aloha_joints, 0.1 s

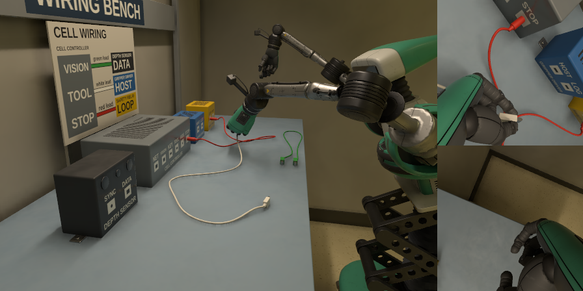R joints 147 44 -92 32 -86 110 -87, 642 -448 219, 32 67 -67, -1 -71 -71, 16, tips 17 25 107, 17 69 108, 7 44 74, -10 40 66, -21 39 59. L joints 149 37 -120 94 115 -41 132, 677 26 89, 25 -90 -34, -47 -43 77, 0, tips 10 -39 124, 17 -57 126, 6 -46 62, -10 -44 56, -22 -42 51. Torso joints 78. Base. Camera 471 1157 370, 22 -93 -30, -97 -23 0
[2.599, 0.651, -2.098, 1.632, 2.014, -0.720, 2.306, 0.00, 0.010, -0.039, 0.124, 0.017, -0.057, 0.126, 0.006, -0.046, 0.062, -0.010, -0.044, 0.056, -0.022, -0.042, 0.051, 2.560, 0.773, -1.604, 0.563, -1.507, 1.920, -1.519, 0.17, 0.017, 0.025, 0.107, 0.017, 0.069, 0.108, 0.007, 0.044, 0.074, -0.010, 0.040, 0.066, -0.021, 0.039, 0.059, 0.078, 0.000, 0.000, 0.000]

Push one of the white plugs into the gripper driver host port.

[2.615, 0.700, -2.074, 1.709, 1.853, -0.751, 2.142, 0.00, 0.017, -0.057, 0.118, 0.020, -0.037, 0.118, 0.006, -0.046, 0.062, -0.011, -0.044, 0.055, -0.021, -0.042, 0.051, 2.562, 0.770, -1.604, 0.558, -1.508, 1.922, -1.521, 0.18, 0.017, 0.025, 0.106, 0.017, 0.068, 0.108, 0.007, 0.044, 0.074, -0.010, 0.040, 0.065, -0.021, 0.039, 0.059, 0.076, 0.000, 0.000, 0.000]
